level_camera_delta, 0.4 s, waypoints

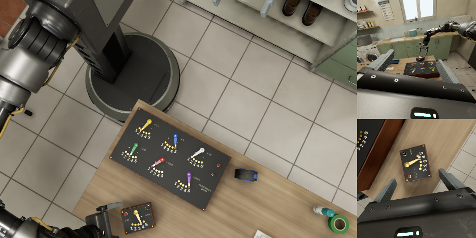R -174 973 -164, 48 87 12, 23 0 -97, 110. L 146 627 378, -45 7 -89, -82 36 44, 110. Camera 1054, 1 98 17, 100 -1 0

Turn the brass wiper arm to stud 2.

R516544504499499500500 L500500500
